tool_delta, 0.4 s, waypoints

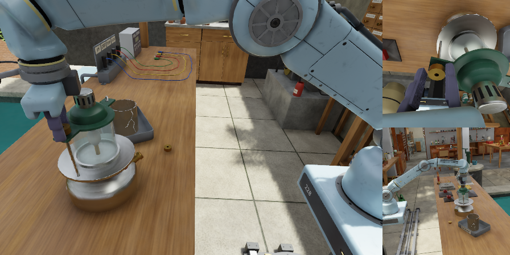R -229 225 341, -1 100 0, -30 -1 95, 33. Base. Camera 460, 3 55 84, 100 -5 0

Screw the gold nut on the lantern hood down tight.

R510497500500500413500 B500500500
